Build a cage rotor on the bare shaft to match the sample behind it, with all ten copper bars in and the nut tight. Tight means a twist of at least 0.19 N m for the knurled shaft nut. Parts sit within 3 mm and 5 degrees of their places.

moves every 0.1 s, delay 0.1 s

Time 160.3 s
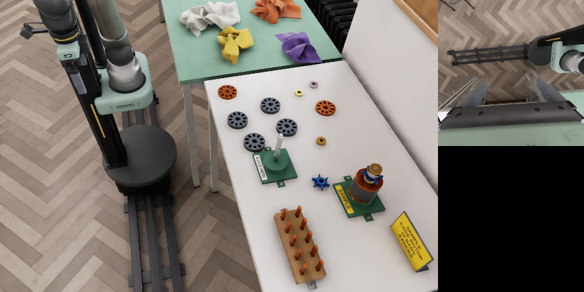C552 R403664438500600500479500598110e398635524

hold
R500497500
R500491500e500491500
R500483500e500482500
R500477500e500479499
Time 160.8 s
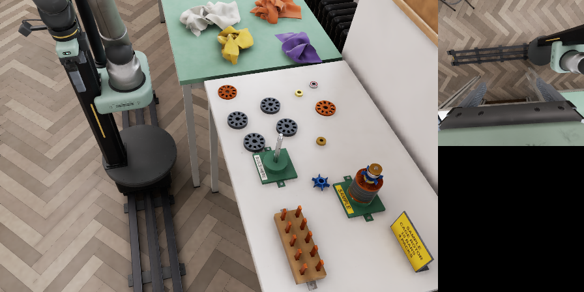C552 R403659438500600500479500598110e398631523

R500475500e500480498
R500477500e500480499
R500481500e500480500
R500483500e500480501
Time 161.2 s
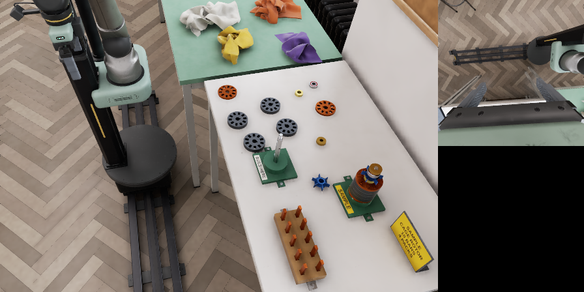C552 R403650439500600500479500598110e398625523

R500488500e500480503
hold
hold
hold
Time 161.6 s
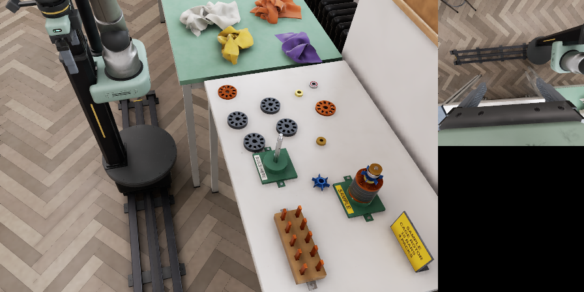C552 R403646439500600500479500598110e398617524

hold
hold
B500499500
B500494500
B500487500
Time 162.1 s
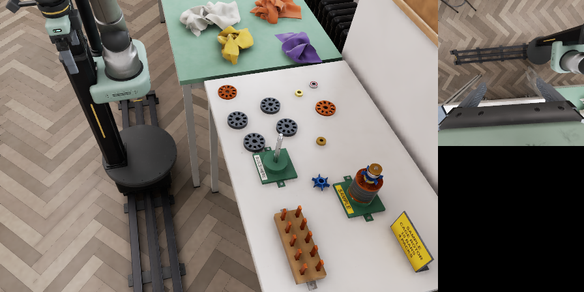C552 R403646438500600500479500598110e398618524

B500479500
B500471501
B500464501
B500458501
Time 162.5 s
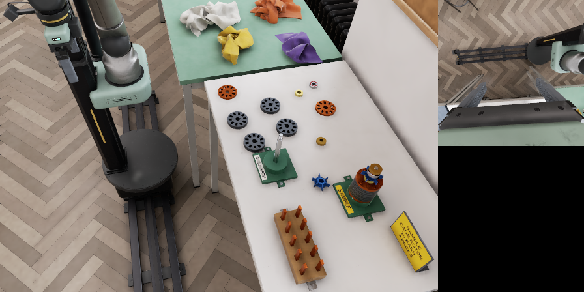C552 R405646428500600500479500598110e400617515

B500453501
B499447501
B499442500
B500438501
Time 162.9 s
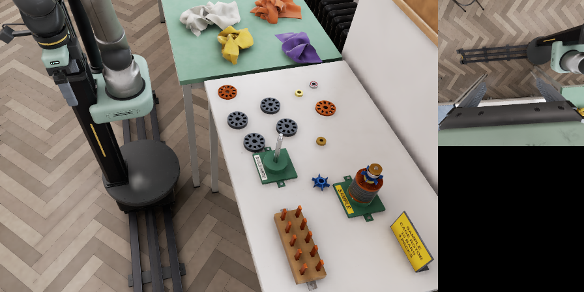C552 R410646403500600500478500598110e405617489

B500435501
B499432501
B499431501
B500430501
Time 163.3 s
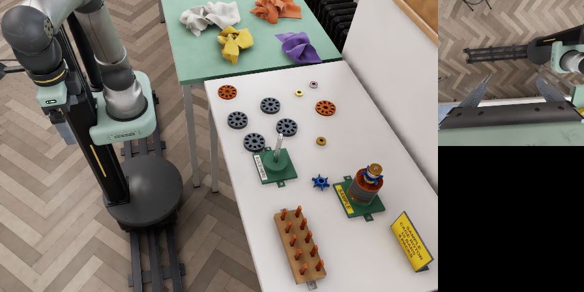C552 R417646374500600500478500598110e412617460

B499430501
B499430501
B500432501
B499435501
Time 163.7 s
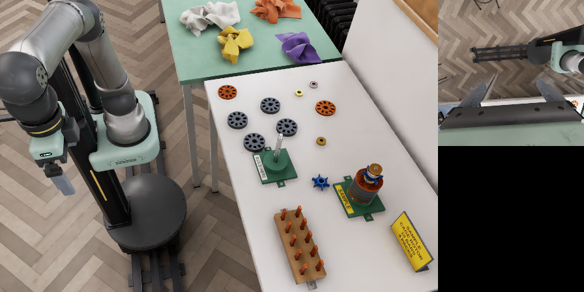C552 R424646344500600500478500597110e418618430

B499439501
B499443501
B499448501
B500454501
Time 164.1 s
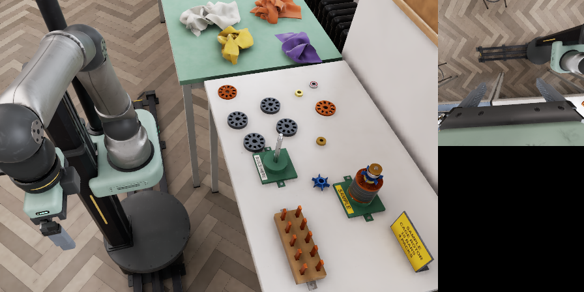C552 R430646319500600500477500597110e424618404

B499460501
B499466501
B500472500
B500480500
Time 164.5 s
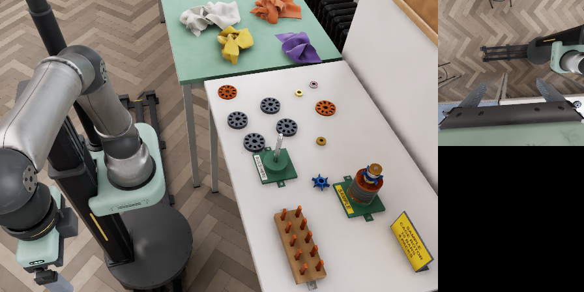C552 R434646304500600500477500597110e427618389

B500488500
hold
hold
hold
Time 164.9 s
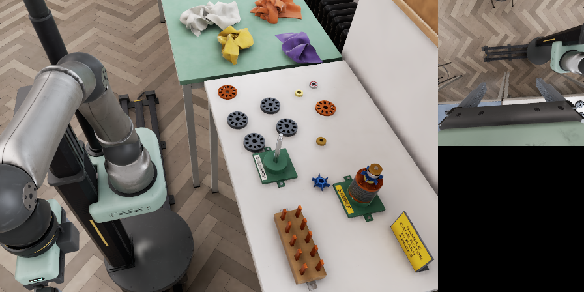C552 R434646301500600500477500597110e428618386

hold
hold
R502500500
R507500501500501500500
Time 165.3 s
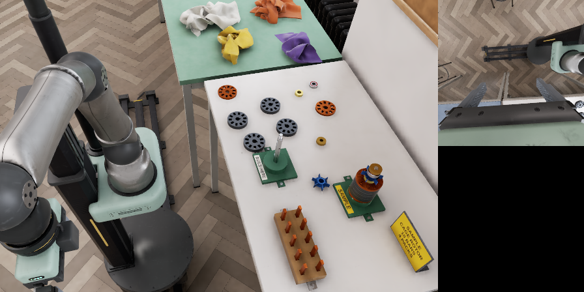C552 R434646301500600500477500597110e428618386

R518500502500502501500
R530500504500503502500
R543500507499504503500
R552500511499505503500
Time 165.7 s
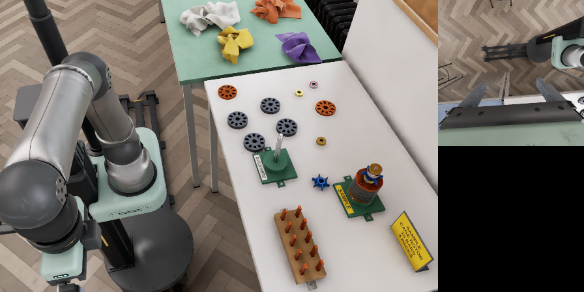C552 R444646302498600500481500598110e430618386

R557499516499506503500
R557500519500506503500
R557503523500506503500
R556507526500506503500
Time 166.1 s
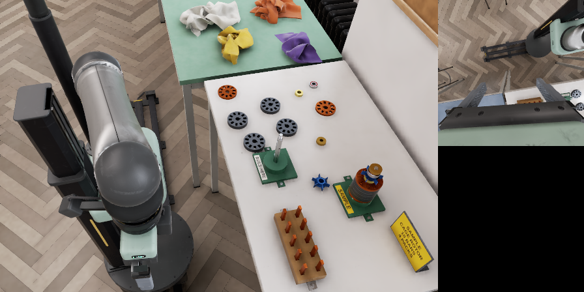C552 R472647311492600499491500600110e438618387

R554512530500506503500
R552517533500506504500
R550519537500506503500
R548520539500506503500
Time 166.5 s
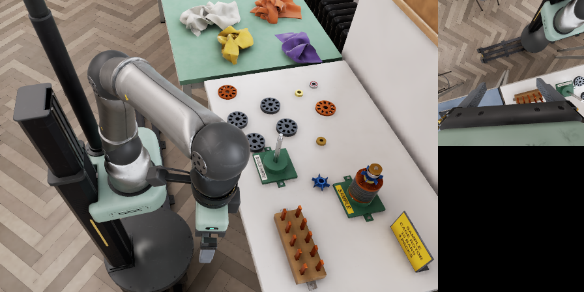C552 R496653325487599500500500600110e445619390

R545520542500506503500
R544521545500506503500
R540521548501506503500
R538521550501506503500
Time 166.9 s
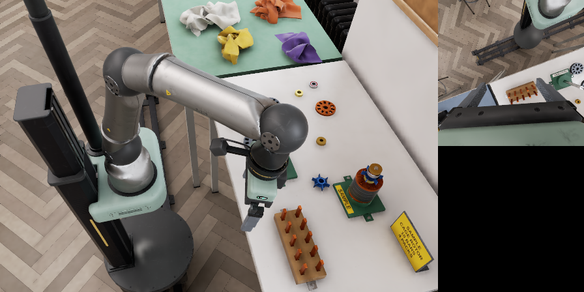C552 R515662345481598501510500600110e452620394

R535521552501506503500
R532520555501506503500
R528521557501506503500e514504506
R525521559501506503482
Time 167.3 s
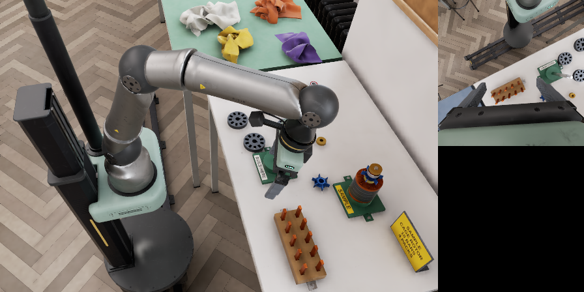C552 R530672369476597504519500598110e458622397

R521520559501506503500
R518521561501506503500
R515521562501506503500
R511520563502507503500
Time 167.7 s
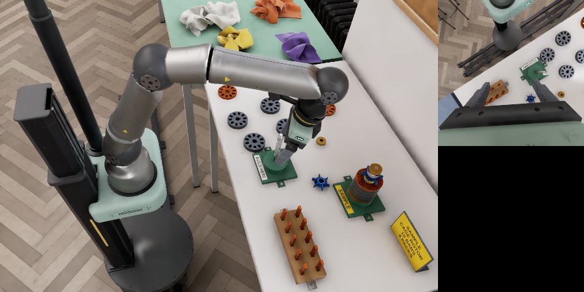C552 R538681396472596507528501596092e465623402

R507521564502507503500
R503520565502506503500
R499520565502506503500
R496521564502506503500
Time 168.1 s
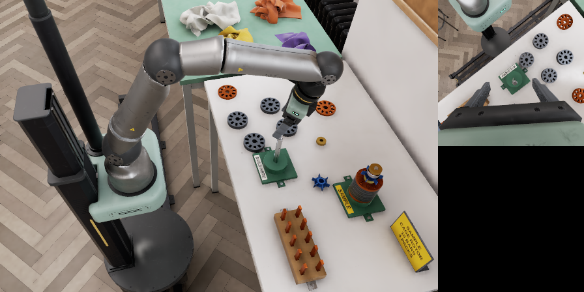C552 R540690424468594513538500593092e469625409

R492521564502506503500
R489520564502506503500
R485520563502506503500
R481521562502506503500
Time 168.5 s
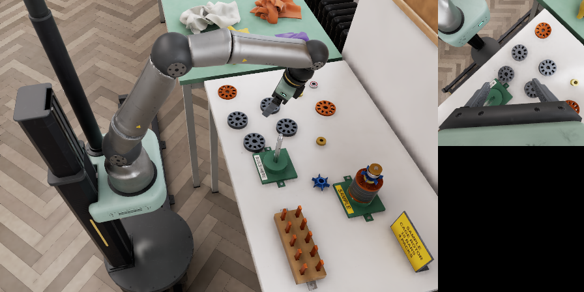C552 R535699453465592518546500589092e471626417

R477521561502506503500
R474520559502506503500e500501513
R470520558502506502500
R468520556502506502500
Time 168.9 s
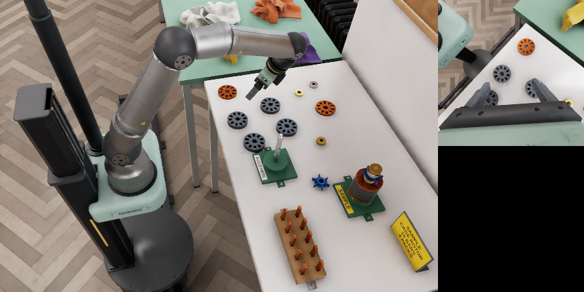C552 R524709479463590523554500584092e471627424

R466520553502506503500
R466521548503506503500
R469521540503505502500
R474520532502504501500
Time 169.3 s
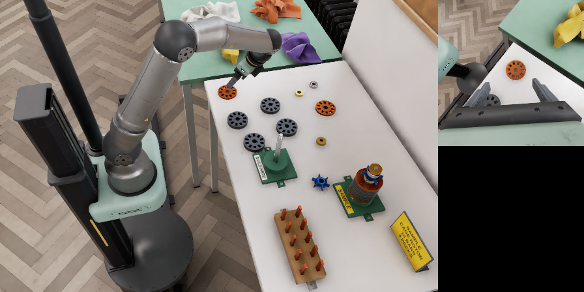C552 R510718501461587529561500579092e471627430

R481519523501503501500
R487518516501502501500
R493515509
R497511504
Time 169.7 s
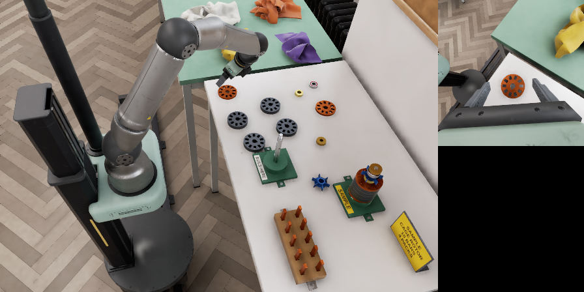C552 R503726509461587532563500577092e472629434

R499507501
hold
R501502500
R500503500
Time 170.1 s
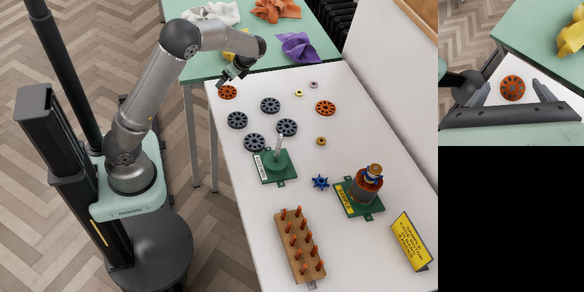C552 R503728509461587532563500577092e473630434

hold
hold
hold
R501505500
R501511500
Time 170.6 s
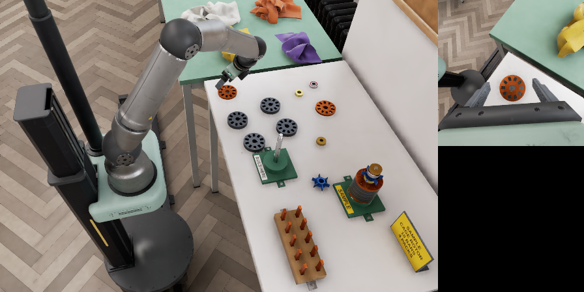C552 R503729509461587532563500577092e474630435

R500520500
R500526499
R500526499
R500521500
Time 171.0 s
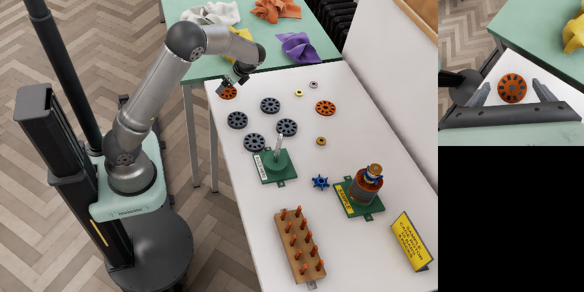C552 R503738509461587532563500577092e478634436

R500511500
hold
R501500500
R501500500500501500460
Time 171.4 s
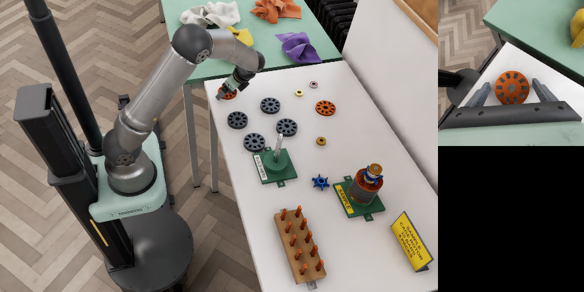C552 R503742509461587532563500577092e480635437

R500500500500501500460
R500500500500500500460
R500500500500500500490
R500500500500500500490
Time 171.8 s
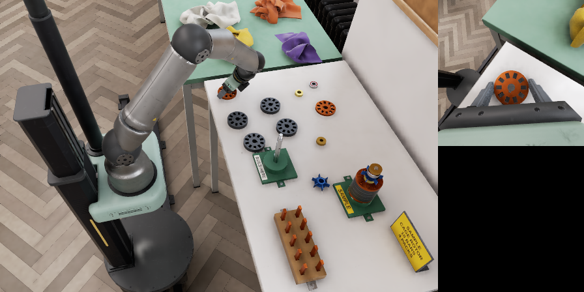C552 R503742509461587532564500577075e480635437

R500500500500500500490
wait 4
R500496500
R501490499
R503478492
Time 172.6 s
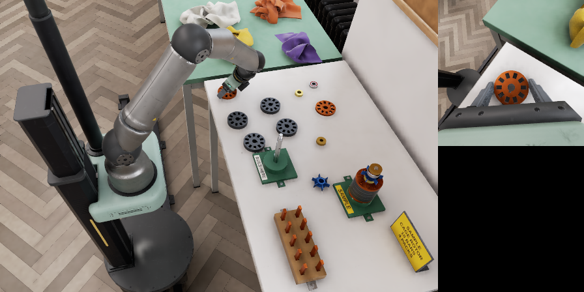C552 R503741509461587532564500577075e479635437

R507466483500501500500
R514458470500503500500
R520456458500504500500
R522455450500504500500
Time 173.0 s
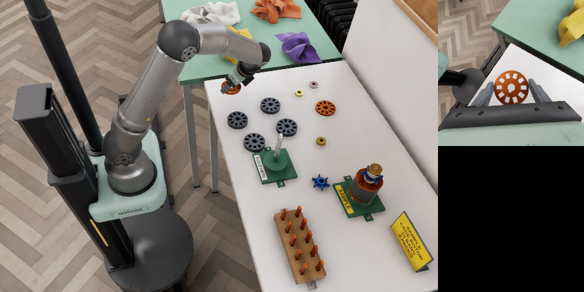C552 R509724496463587533567500574075e470626428

R523455447500504500500
R524456446500505501500
R525456445500505501500
R525459445500505500500
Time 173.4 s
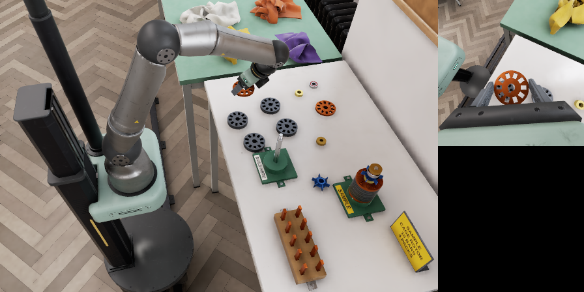C552 R519704472465587536572500569075e461621419

R524464446500505500500
R524476445500504500500e503501483
R524488445500504500500
R524496447500505501500
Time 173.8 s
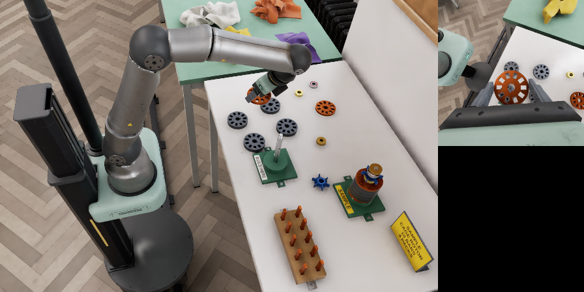C552 R530693448468586539577499564075e461621412

R523499450499505500500
R521500454499504500500
R517500460500503500500
R514503469500503500500
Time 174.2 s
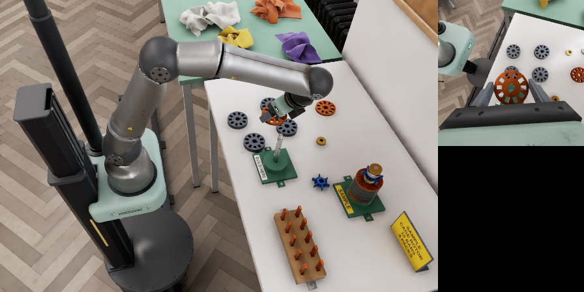C552 R538693428470587540581500559075e467624406

R510506478500502500500
R506509486500501500500
R504510492
R502508497
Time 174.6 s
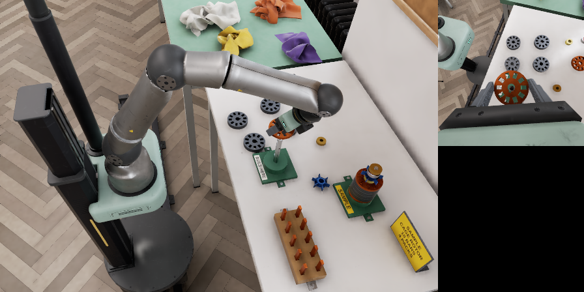C552 R542696420471586541582500557075e470626404

R501505500
R499503500
R499502500
R500501500
